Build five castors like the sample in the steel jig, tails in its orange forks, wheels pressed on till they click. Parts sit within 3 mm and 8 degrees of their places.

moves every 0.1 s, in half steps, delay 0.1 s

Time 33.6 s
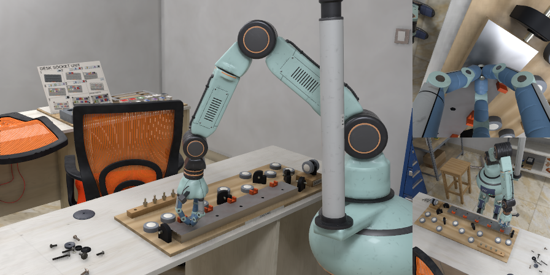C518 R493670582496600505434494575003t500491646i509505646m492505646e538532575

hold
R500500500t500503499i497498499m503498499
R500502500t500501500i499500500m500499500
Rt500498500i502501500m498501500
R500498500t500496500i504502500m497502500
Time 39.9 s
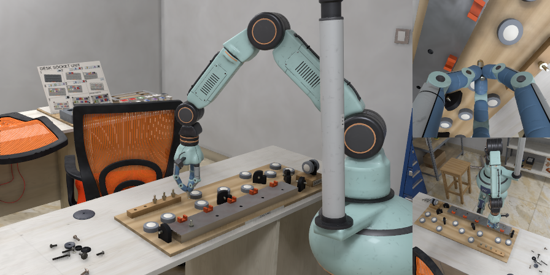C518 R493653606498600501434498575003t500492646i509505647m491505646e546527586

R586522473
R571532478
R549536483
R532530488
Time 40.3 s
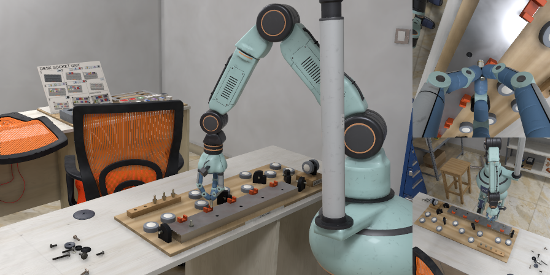C518 R510659601498600501434498575003t500492646i508505647m491505646e552522585

R519520494499500498500
R509510496
R502504499
hold
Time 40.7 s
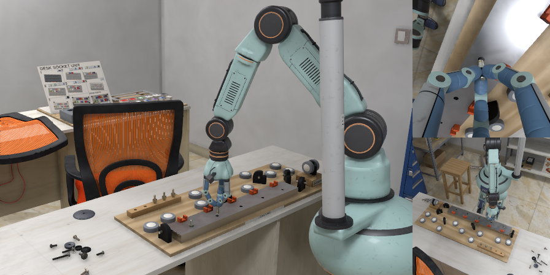C518 R514663600499600501434499575003t500492646i508505647m491505646e551523586

hold
R500500500503500501500
R500504500509500505500
R501508497510500509500
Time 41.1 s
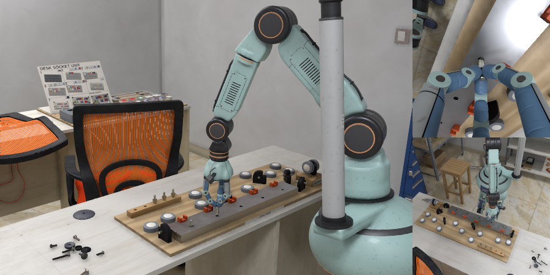C518 R514663600498600503434497575003t500492646i508505647m491505646e551523586

R503510497508500508500
R502510499
R500510500
R498510501
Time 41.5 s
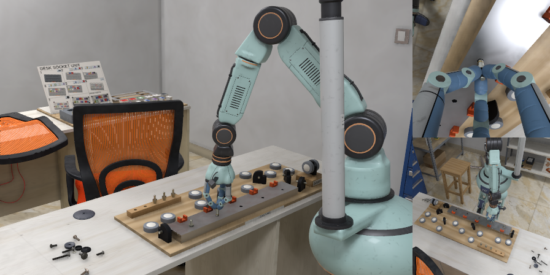C518 R514665600495600507434491575003t500492646i509505647m491505646e550523585

R500512500t500504498i492497495
R500512500
R500510500
R500510500
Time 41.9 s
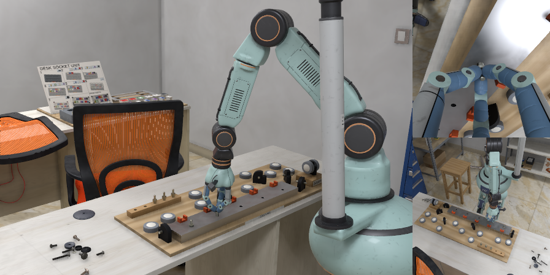C518 R514668600494600507434491575003t500492646i508505646m491505646e548525586

R500510500
R500510500
R500506500
hold
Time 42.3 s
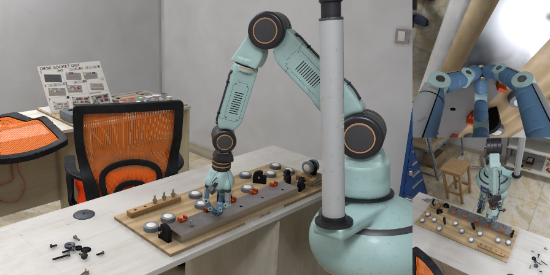C518 R514670600495600507434491575003t500492646i508505646m491505646e547527586

hold
R500502500t500503499i494497497m505497497
Rt500501500i498499499m502499499
Rt500499500i501501500m499501500
R500498500t500497500i503502500m497502500
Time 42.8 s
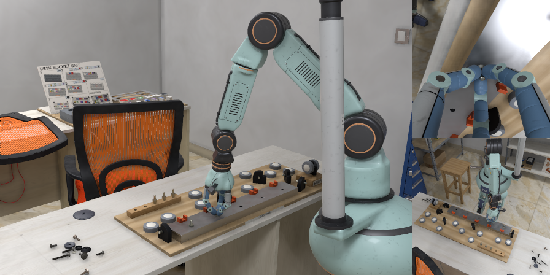C518 R514670600495600507434491575003t500491646i509505646m491505646e547527586

R500492500t500495500i504503500m496503500
R500486500t500496500
R496478502t500496500i502501500m498501500
R490472507i501500500
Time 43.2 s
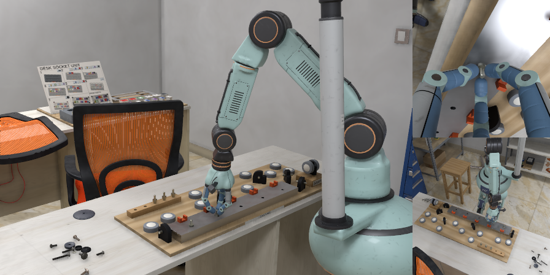C518 R514669600494600507434491575012t500487647i512508646m487507646e548526586

R473472514499500498500t500498500i501500500
R454476524m500501500
R434486533497500499500
R420494541497500497500
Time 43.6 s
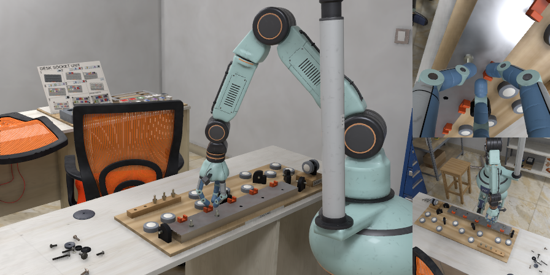C518 R508663603495600507434492575015t500484646i513508646m487507646e549524585

R411498545497500497500
R409498546497500499500
R409500546497500499500
R411502545
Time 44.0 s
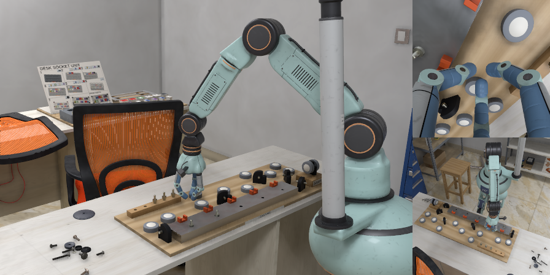C518 R489662612497600504434495575015t500484647i514508646m487508646e542533589

R412502543499500498500
R419502540497500499500
R430502535
R445502528500500500500
